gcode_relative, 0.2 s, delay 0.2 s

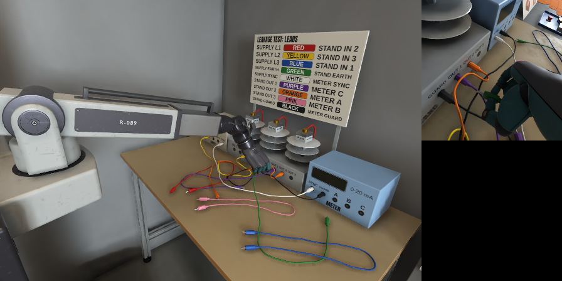R 706 -251 67, 37 18 -91, -6 -98 -21, 0, tips 18 36 104, 19 58 103, 7 32 69, -8 28 64, -17 31 56. Base. Camera -77 -676 557, 69 62 -38, 67 -74 1

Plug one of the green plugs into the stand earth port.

G91 G1 X14.8 Y41.7 Z-4.4 A1.8 B0.1 C-2.2 S0.0
